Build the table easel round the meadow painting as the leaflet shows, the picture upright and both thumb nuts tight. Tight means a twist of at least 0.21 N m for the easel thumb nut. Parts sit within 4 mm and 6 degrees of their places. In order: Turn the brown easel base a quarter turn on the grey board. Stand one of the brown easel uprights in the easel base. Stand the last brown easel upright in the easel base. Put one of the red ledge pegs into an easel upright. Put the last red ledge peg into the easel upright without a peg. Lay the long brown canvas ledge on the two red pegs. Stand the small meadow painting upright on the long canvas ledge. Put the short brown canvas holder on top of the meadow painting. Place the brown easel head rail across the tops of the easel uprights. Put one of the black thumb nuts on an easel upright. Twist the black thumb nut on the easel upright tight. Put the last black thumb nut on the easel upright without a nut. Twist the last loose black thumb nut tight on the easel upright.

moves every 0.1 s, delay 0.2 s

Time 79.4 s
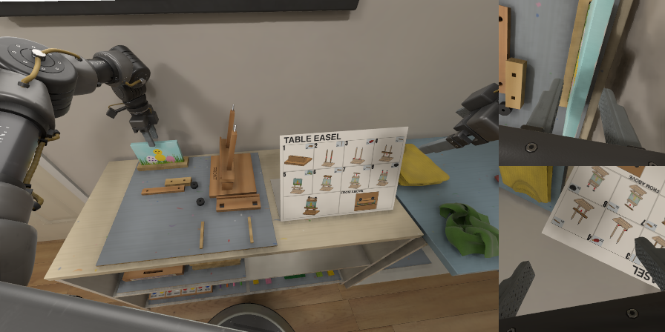C547 R605562340509582557427544448110e639502255 L404619399499600500489500599040e404534337

L499516499
L500510500
hold
hold
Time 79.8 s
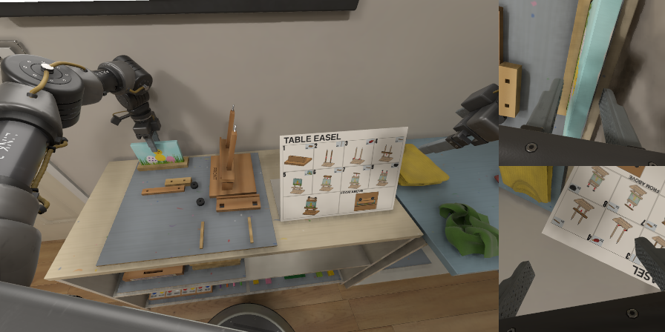C547 R605562340509582557427544448110e639502255 L404625399499600500489500599040e404539338

L500499499500500500497
hold
L500500500
L500500500500500500497
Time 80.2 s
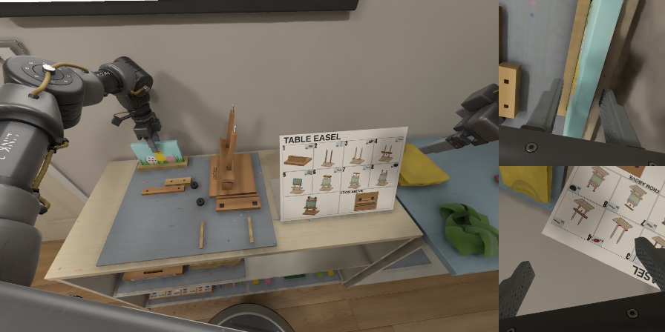C547 R605562340509582557427544448110e639502255 L404625399499600500490500599037e404539338

hold
L500500500500500500497
hold
L500500500500500500497
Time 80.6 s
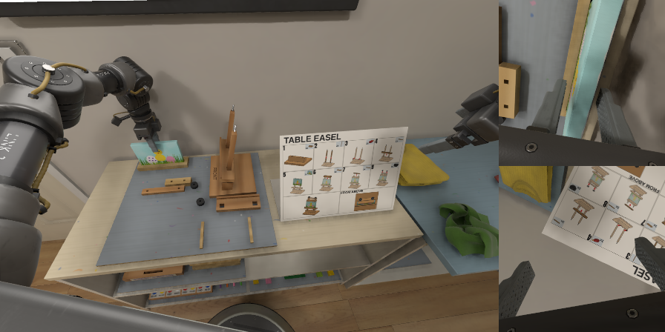C547 R605562340509582557427544448110e639502255 L404625399499600500489500599031e404539338

hold
L500500500500500500497
hold
L500500499500500500497
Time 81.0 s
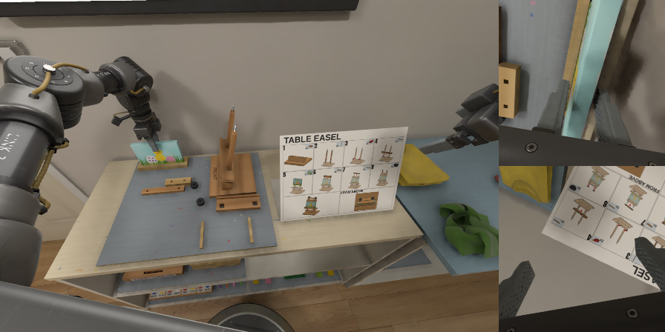C547 R605562340509582557427544448110e639502255 L404625399499600500489500599025e404539338

hold
L500500500500500500497
hold
L500500500500500500497
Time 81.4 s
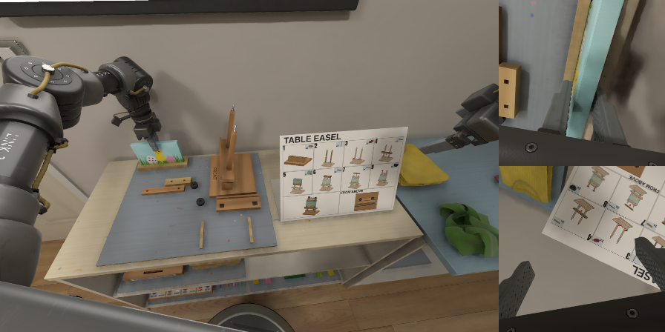C547 R605562340509582557427544448110e639502255 L404625399499600500489500599019e404539338

hold
L500499500500500500497
hold
L500500500500500500497
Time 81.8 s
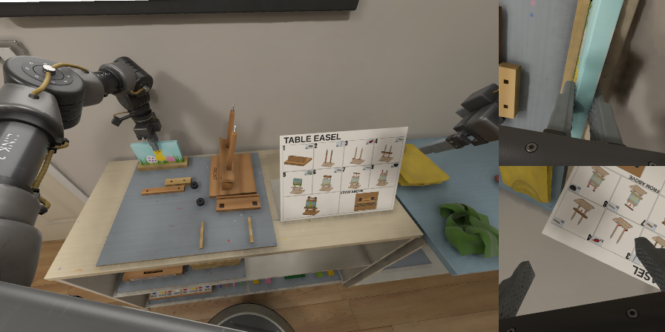C547 R605562340509582557427544448110e639502255 L404625399499600500489500599014e404539338

hold
L500500500500500500497
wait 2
L500487500
L500473498500502500500
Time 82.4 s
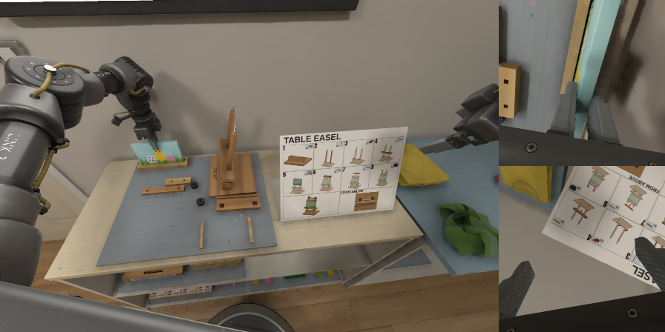C547 R605562340509582557427544448110e639502255 L404625399499600500489500599012e404540338

L501462492501508500500
L503459483500515500500
L511456475499522500500
L520456471499527501500
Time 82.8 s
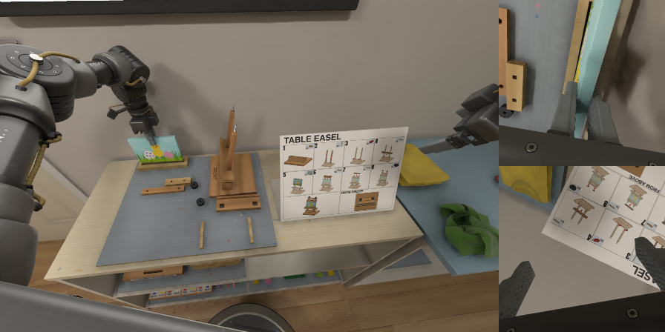C547 R605562340509582557427544448110e639502255 L404614397499600501497499600012e399530335

L531458471499529501500
L540462473499529502500e505462486
L547467476498528502500e518463491
L552472478497527502500e526468495
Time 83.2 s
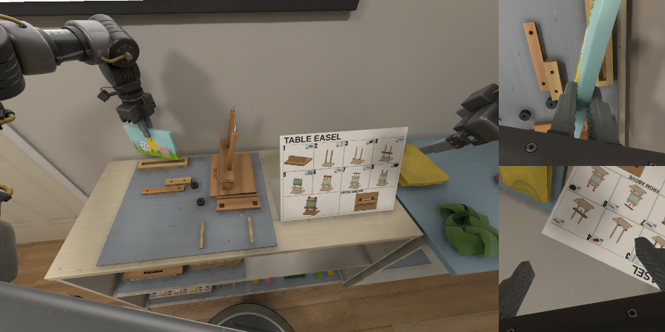C547 R605562340509582557427544448110e639502255 L413597386498600501533500594012e396515328

L555478482497526502500e531476500
L557483486498526502500e537481503
L559488490498526503500
L560492494498526503500
